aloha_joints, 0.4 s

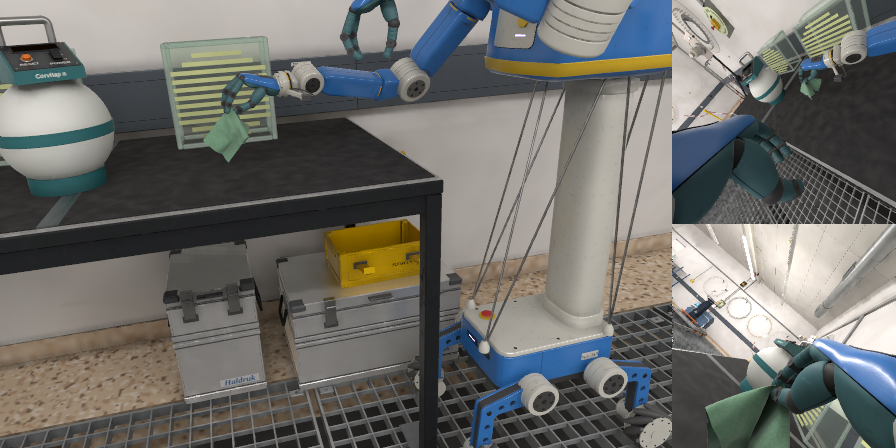R joints 26 25 -13 82 7 -17 22, 767 -216 973, 73 12 -67, 66 11 74, 0, tips 16 42 123, 22 54 125, 5 52 124. L joints 50 55 -30 129 61 -89 42, 502 117 1105, 1 0 -100, -90 43 -1, 38, tips 15 -20 124, 21 -73 125, 4 -73 125. Torso joints 661. Base. Camera 818 1095 1172, -21 -90 -37, -97 25 -6
[0.868, 0.965, -0.523, 2.244, 1.059, -1.561, 0.735, 0.39, 0.015, -0.020, 0.124, 0.021, -0.073, 0.125, 0.004, -0.073, 0.125, 0.454, 0.439, -0.232, 1.423, 0.129, -0.300, 0.392, 0.00, 0.016, 0.042, 0.123, 0.022, 0.054, 0.125, 0.005, 0.052, 0.124, 0.661, 0.000, 0.000, 0.000]

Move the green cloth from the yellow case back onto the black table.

[0.868, 0.966, -0.522, 2.244, 1.059, -1.561, 0.735, 0.40, 0.015, -0.020, 0.124, 0.021, -0.073, 0.125, 0.004, -0.073, 0.125, 0.400, 0.357, -0.172, 1.372, 0.050, -0.126, 0.367, 0.00, 0.017, 0.056, 0.117, 0.020, 0.042, 0.120, 0.005, 0.050, 0.123, 0.661, 0.000, 0.000, 0.000]
